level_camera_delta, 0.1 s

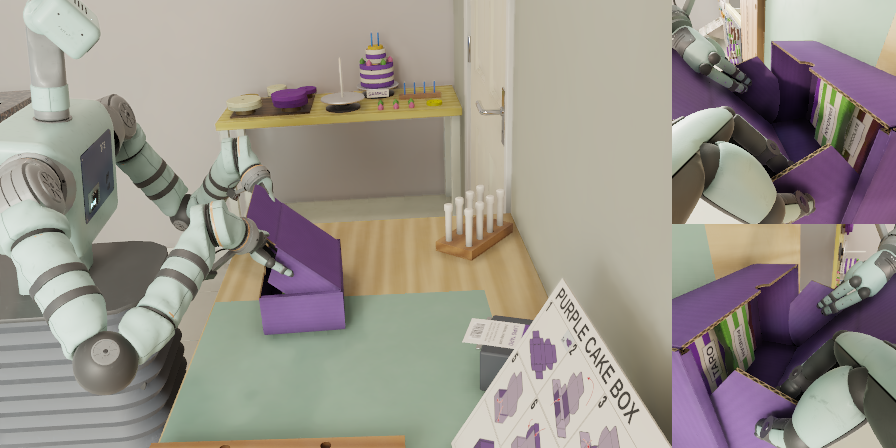R -136 607 1214, 67 74 1, -1 0 100, 0, tips 11 21 103, 17 32 101, 4 33 103. L -139 607 1399, 67 74 1, -2 0 100, 0, tips 12 -21 104, 17 -32 101, 5 -33 102. Base. Camera 1533, -3 40 92, 100 8 0

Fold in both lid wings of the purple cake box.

R495518500500500490500t503512497i500496498m500500500 L494517500500500490500t502488497i499505497m500500500 B500500500
